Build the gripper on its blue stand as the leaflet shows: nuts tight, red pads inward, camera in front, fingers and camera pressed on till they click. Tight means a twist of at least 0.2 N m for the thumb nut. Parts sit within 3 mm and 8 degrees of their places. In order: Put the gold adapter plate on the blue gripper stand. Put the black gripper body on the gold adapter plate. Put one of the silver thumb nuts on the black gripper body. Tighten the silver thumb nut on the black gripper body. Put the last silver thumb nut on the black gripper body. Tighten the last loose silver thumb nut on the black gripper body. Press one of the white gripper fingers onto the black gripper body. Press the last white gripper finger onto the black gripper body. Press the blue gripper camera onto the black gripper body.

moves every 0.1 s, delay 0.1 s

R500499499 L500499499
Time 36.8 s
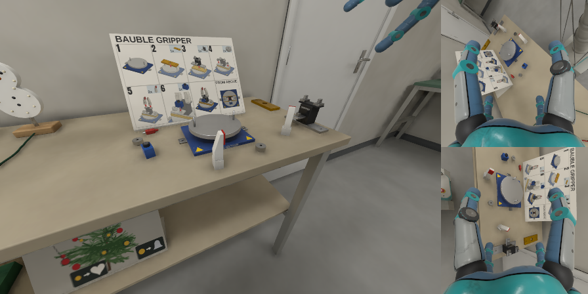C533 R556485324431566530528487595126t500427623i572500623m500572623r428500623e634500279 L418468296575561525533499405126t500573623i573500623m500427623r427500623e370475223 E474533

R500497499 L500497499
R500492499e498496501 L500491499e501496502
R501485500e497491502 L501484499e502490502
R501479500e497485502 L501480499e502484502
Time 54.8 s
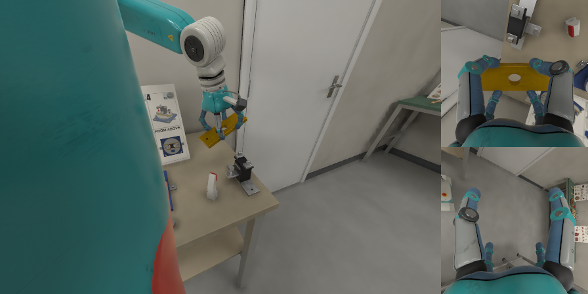C533 R601485177524566571597487479126t500427623i572500623m500572623r428500623e564504099 L502547349518595524490527404069t500540622i540500623m500458623r458500623e428471355 E560533

Li454501477m498547478 B492499522
R498498499 Li454501477m498547478 B487499535
R497498499 Li454501477m498547478 B482500546
L498498499i454501477m498547478 B479501556
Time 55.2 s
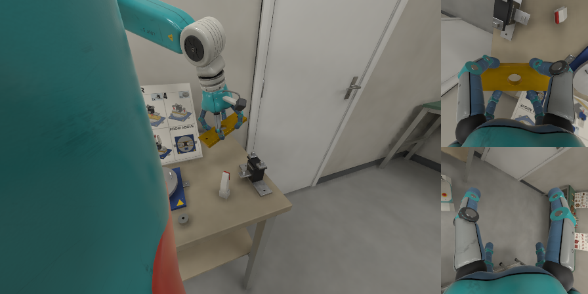C533 R601485178524566571597487479126t500427623i572500623m500572623r428500623e563504099 L502547349518595524490527404069t500540622i540500623m500458623r458500623e431470357 E560533

Li454501477m498547478r548501477 B476502566
R500499500 Li454501477m498547478r548501477 B475503574
Li454501477m498547478r547501477 B477504575
L499498500i454501477m498547478r547501477 B478505576
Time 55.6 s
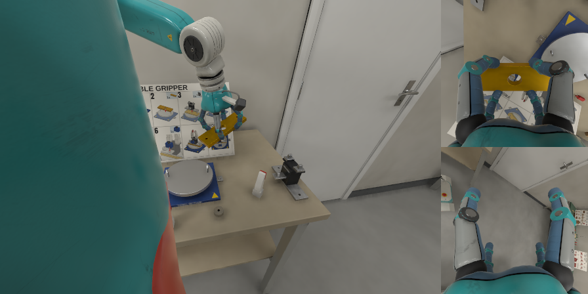C533 R601485178524566571597487479126t500427623i572500623m500572623r428500623e565504100 L502547349518595525490527404069t500540622i540500623m500458623r458500623e428470356 E560533

L500499501i454501477m498547478r547501477 B481506572
Li454501477m498547478r547501477 B485506562
Li454501477m498547478r547501477 B490507549
L501498500i454501477m498547478r547501477 B495507533
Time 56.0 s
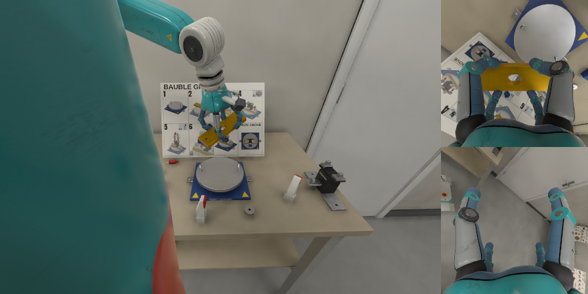C533 R601485178524566571597487479126t500427623i572500623m500572623r428500623e564504099 L502547349518595525490527404069t500540622i540500623m500458623r458500623e429470356 E560533

Li454501477m498547478r547501477
R500499499 L502498500i454501477m498547478r547501477
L501498498i454501477m498547478r547501477
Li454501477m498547478r547501477
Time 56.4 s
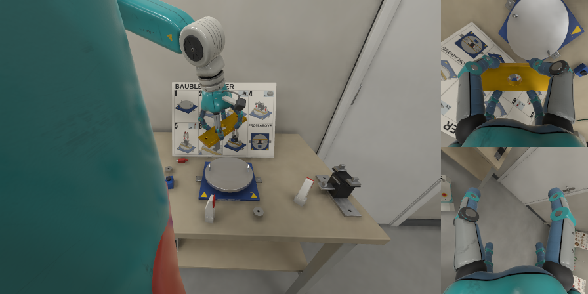C533 R601485177524566571597487479126t500427623i572500623m500572623r428500623e564504099 L502547349518595524490526404069t500540622i540500623m500458623r458500623e427470355 E560533

Li454501477m497547478r547501477
Li454501477m497547478r547501477
Li454501477m497547478r547501477
Li454501477m497547478r547501477
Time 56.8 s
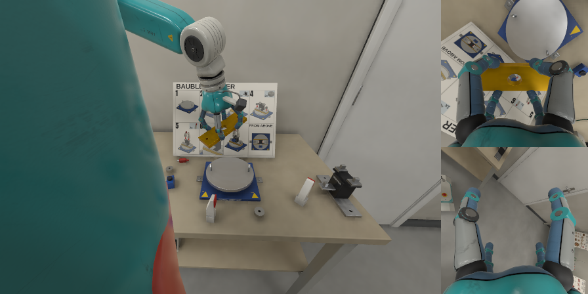C533 R601485177524566571597487479126t500427623i572500623m500572623r428500623e564504099 L502547349518595524490526404069t500540622i540500623m500458623r458500623e427471355 E560533

Li454501477m497547478r547501477
L499498499i454501477m497547478r547501477 B500500500
L502502497499504502500i454501477m497547478r547501477
L504507493498509504500i454501477m497547478r547501477
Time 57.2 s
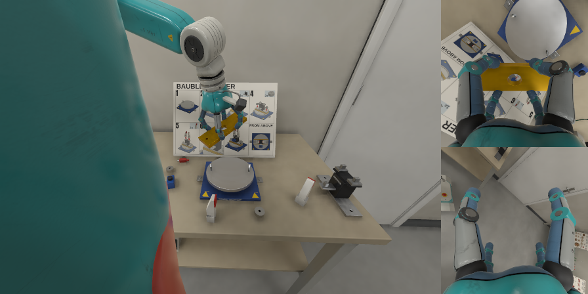C533 R601485177524566571597487479126t500427623i572500623m500572623r428500623e564504099 L503548349518596524488526404069t500540622i540500623m500458623r458500623e428471356 E560533

L507512491497515507500i454501477m497547478r547501477
L509514490496521510500i454501477m497547478r547501477
L509516488494527512500i455501477m497547478r547501477
L509519487492530512500i455501477m497547478r547501477
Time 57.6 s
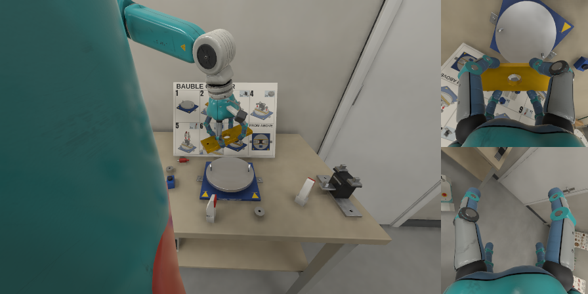C533 R601485177524566571597487479126t500427623i572500623m500572623r428500623e564504099 L506555344510599513457516411069t500540622i540500623m500458623r458500623e434480357 E560533

L508520488491529510500i455501477m497547478r547501477
L507520490492524508500i455501477m497547478r547501477
L504519494495515505500i455501477m497547478r547501477
L501517498i455501477m497547478r547501477
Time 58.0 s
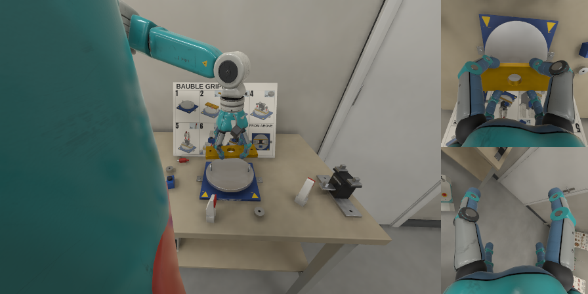C533 R601485177524566571597487479126t500427623i572500623m500572623r428500623e564504099 L508564340500600500428500430069t500540622i540500623m500458623r458500623e442488358 E560533

L499511499500502500500i455501477m497547478r547501477
Li455501477m497547478r547501477
Li455501477m497547478r547501477
Li455501477m497547478r547501477
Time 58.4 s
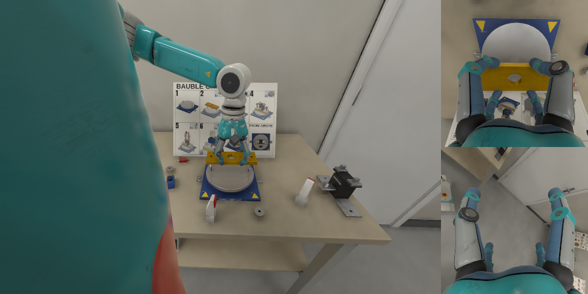C533 R601485177524566571597487479126t500427623i572500623m500572623r428500623e564504099 L508567339500600500427500432069t500540622i540500623m500458623r458500623e442490357 E560533

Li455501477m497547478r547501477
L498500499498500500500i455502477m497547478r547501477
L497502499497501501500i455502477m497547478r547501477
L497504499498501501500i455502477m497547478r547501477
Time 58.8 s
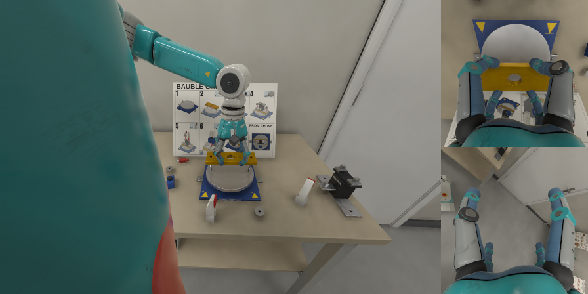C533 R601485177524566571597487479126t500427623i572500623m500572623r428500623e564504099 L508568339499600497427497432069t500540622i540500623m500458623r458500623e442490357 E560533

L499506499i455502478m496547478r547501477
Li455502478m496547478r547501477
L500500500i455502478m496547478r547501477
Li455502478m496547478r547501477
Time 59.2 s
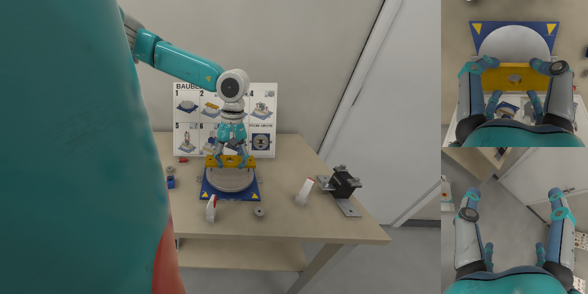C533 R601485177524566571597487479126t500427623i572500623m500572623r428500623e564504099 L508570339499600497427497432069t500540622i540500623m500458623r458500623e442491357 E560533

Lt500467487i455502478m496547478r547502477
Li455502478m496547478r547502477
L499499500i455502478m496547478r547502477
L499500500500501500500i455502478m496547478r547502477
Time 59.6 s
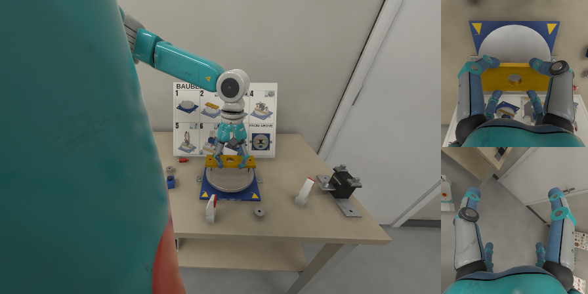C533 R601485177524566571597487479126t500427623i572500623m500572623r428500623e564504099 L508570339499600497426497432069t500540622i540500623m500458623r458500623e442492357 E560533

L500501500i455502478m496547478r547502477
L500503499i455502478m496547478r547502477
L500504499i455502478m496547478r547502477
L499504500i455502478m496547478r547502477
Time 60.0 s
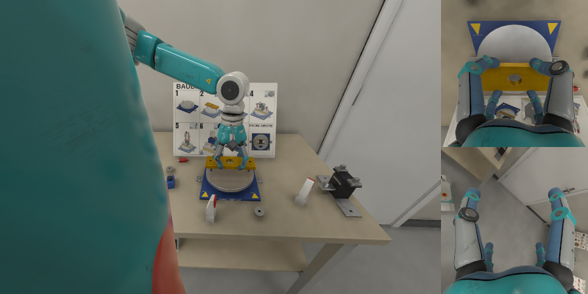C533 R601485177524566571597487479126t500427623i572500623m500572623r428500623e564504099 L508572339499600497426497433069t500540622i540500623m500458623r458500623e443493357 E560533

L500503500i455502478m496546478r547502477
L500503500i455502478m496546478r548502476
L500503500i455502478m496546478r547502477
L499504500i456502478m496546478r547502477
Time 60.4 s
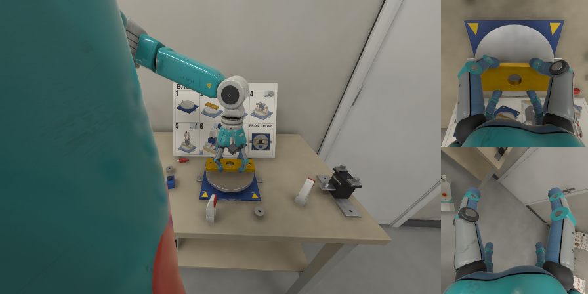C533 R601485177524566571597487479126t500427623i572500623m500572623r428500623e564504099 L508574339498600497426497433069t500540622i540500623m500458623r458500623e443494357 E560533

L499504500i456502478m496546478r547502477
L500504500i456502478m496546478r548502477
L500503500i456502478m496546478r548502476
L500503500i456502478m496546478r547502477
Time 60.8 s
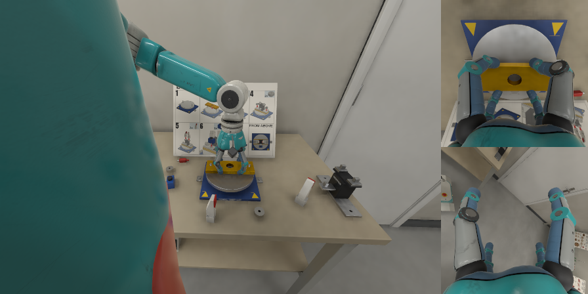C533 R601485177524566571597487479126t500427623i572500623m500572623r428500623e564504099 L508577339498600497426497433069t500540622i540500623m500458623r458500623e443495356 E560533

L499504500i456502478m496546478r547502477
L499504500i456502478m496546478r547502477
L500504500i456502478m496546478r547502477
L500503500i456502478m496546478r547502477
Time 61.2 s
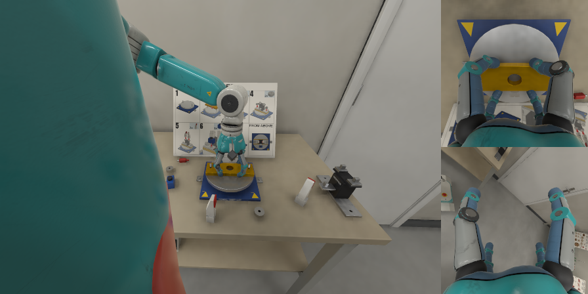C533 R601485177524566571597487479126t500427623i572500623m500572623r428500623e564504099 L508579339499600497426497433069t500540622i540500623m500458622r458500623e444497356 E560533

L499502500i456502479m496546479r547502477
Li456502479m496546479r547502478
Li456502479m496546479r547502478
Li456502479m496546479r547502478
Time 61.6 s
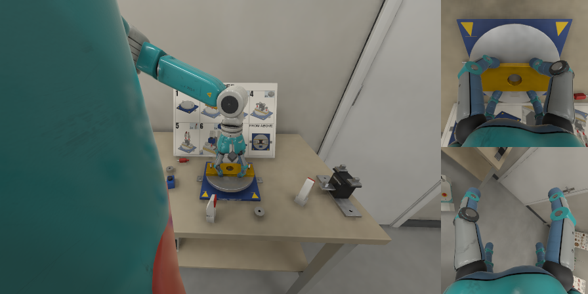C533 R601485177524566571597487479126t500427623i572500623m500572623r428500623e564504099 L508579339499600498426498433069t500540622i540500623m500458622r458500622e444497356 E560533

L499503500t500469488i456502479m498545479r544502483
Lt499477494i469502490m497535489r539502487
Lt499493502i495502502m497515501r508502501
Lt500514505i530501501m499494505r473501502
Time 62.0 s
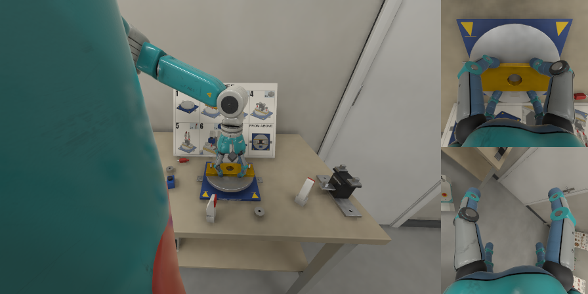C533 R601485177524566571597487479126t500427623i572500623m500572623r428500623e564504099 L508579339499600498426498433071t500541623i541500623m500457623r457500623e444497356 E560533

Lt500529501i551500488m500476502r453500491
Lt500528498i548500484m500471498r453500486
Lr469500484
Li512500492m500479495
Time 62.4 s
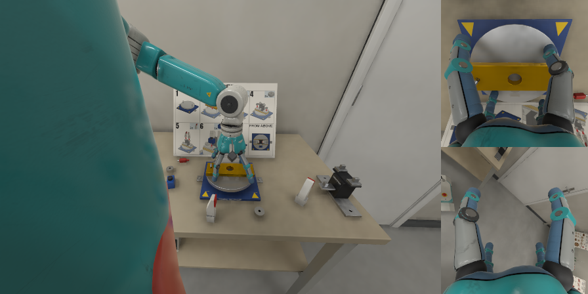C533 R601485177524566571597487479126t500427623i572500623m500572623r428500623e564504099 L508579339499600498426498433123t500570624i591500613m500433625r410500614e444497356 E560533

Lt500503499i505500496m500488496r494500495
L500498499t500497499m500499498r497500497
L500490499t500488500m500513501
L500481500t500488500m500515501
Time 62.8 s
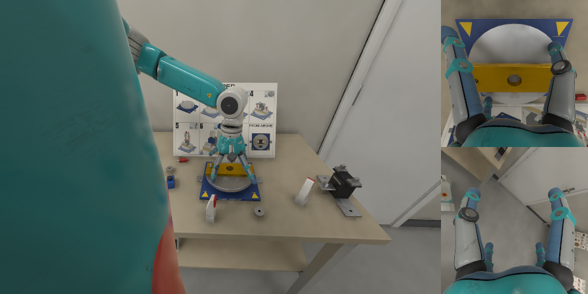C533 R601485177524566571597487479126t500427623i572500623m500572623r428500623e564504099 L508578339499600497426497433124t500567624i594500611m500430623r405500609e443496356 E560533

L502470500501501500500t500490500m500513501
L507463499502502498500t500494500i503500497m500512500
L519467499506505494500t500495500m500512500
L533477498511507490500t500496500m500511500
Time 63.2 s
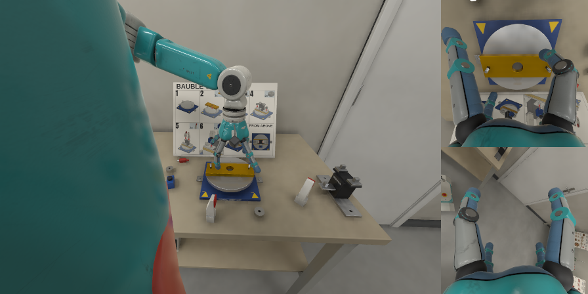C533 R601485177524566571597487479126t500427623i572500623m500572623r428500623e564504099 L512565339503600502423503436096t500556624i593500611m500446623r404500608e444490358 E560533

L547485497514510486500t500495500m500505500
L556489495514514484500t500493500m500505500
L562492494511517487500m500501500
L565493494507518493500t500491499i502500498m500520497r502500502
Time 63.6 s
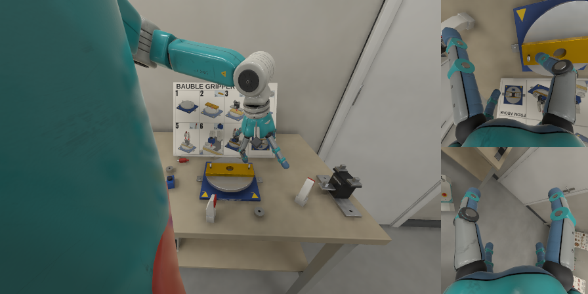C533 R601485177524566571597487479126t500427623i572500623m500572623r428500623e564504099 L535561338525595517416530455082t500549624i593500611m500453623r404500608e457496357 E560533

L566492492505519497500t500502500i503500497m500501500r499500500
L565491490504519499500t500500499
L565489486505518503500
L563487483507516507500t500498500
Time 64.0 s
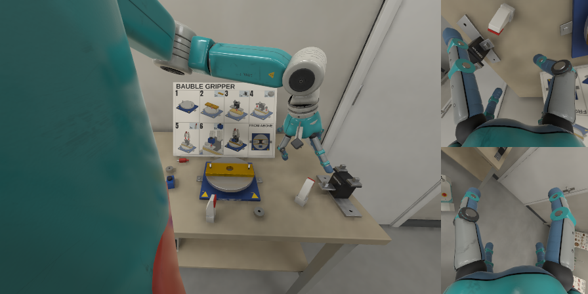C533 R601485177524566571597487479126t500427623i572500623m500572623r428500623e564504099 L564558333530594516407533481078t500547623i592500612m500455623r404500609e481498352 E560533

L560487481509514512500
L552492480511510515500
L540501482511507513500
L527511487509504508500
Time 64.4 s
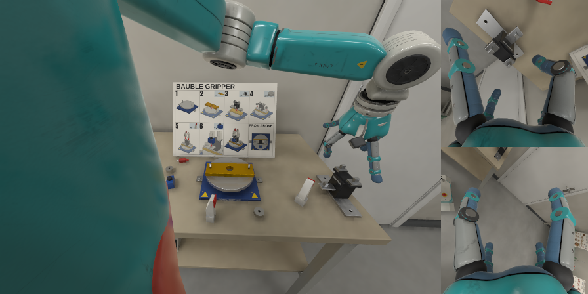C533 R601485177524566571597487479126t500427623i572500623m500572623r428500623e564504099 L586555325515595526401515501078t500546623i592500612m500454623r405500610e510493336 E560533

L514518494506502504500
L505519498
L500512500501501500500
L499504500
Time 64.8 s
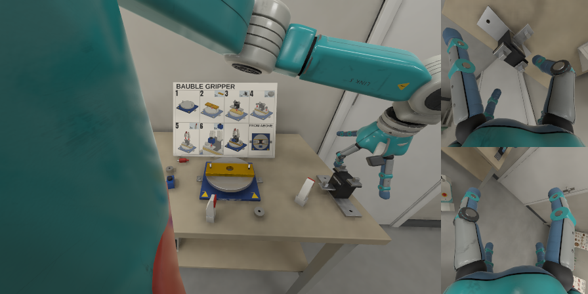C533 R601485177524566571597487479126t500427623i572500623m500572623r428500623e564504099 L590563324512594531401511504078t500546623i592500612m500454623r405500610e516496328 E560533

hold
hold
L497501498t500497500m500503500r499500499
L495506498500501500500t500495500m500505500e495508501
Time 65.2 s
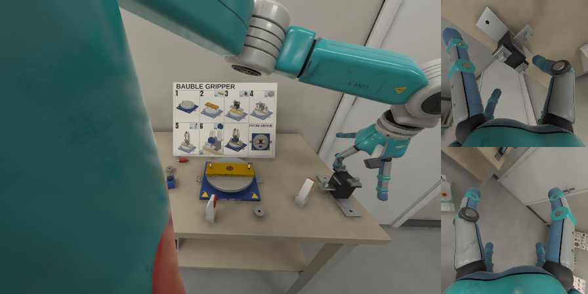C533 R601485177524566571597487479126t500427623i572500623m500572623r428500623e564504099 L590563323513594531401512505077t500545623i592500612m500455623r405500610e515496328 E560533

L495512498500502500500t500495500
L496517498t500495500m500505500
L498520498t500495500m500505500
L499521499t500495500m500505500
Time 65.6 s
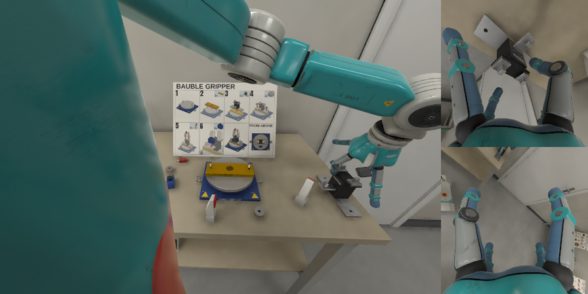C533 R601485177524566571597487479126t500427623i572500623m500572623r428500623e564504099 L588570323513594530401512506065t500538623i592500612m500460623r405500610e514500327 E560533

L499517500t500495500m500505500
L499511500t500495500m500505500
L499505499t500495500m500505500
Lt500494500m500505500
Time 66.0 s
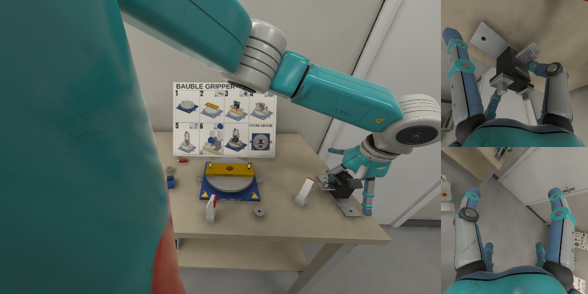C533 R601485177524566571597487479126t500427623i572500623m500572623r428500623e564504099 L588576323513594530401512506053t500532623i592500612m500466623r405500610e514503325 E560533

L500499500t500494500m500505500
Lt500494500m500505500
Lt500494500m500505500
Lt500494500m500505500
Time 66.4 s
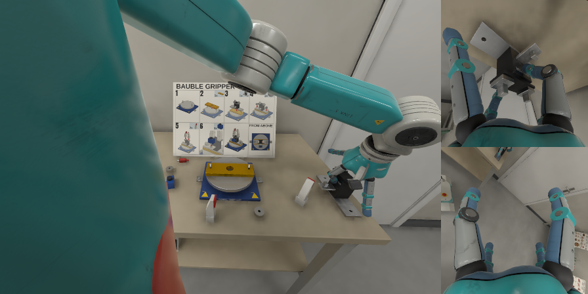C533 R601485177524566571597487479126t500427623i572500623m500572623r428500623e564504099 L588576323513594530401512506040t500525624i592500612m500472623r405500610e515503324 E560533

Lt500499500m500505500
Lt500497499m500502499
Lt500485493i503500498m500520491r500500499
Lt500473484i501500500m500535478r502500502
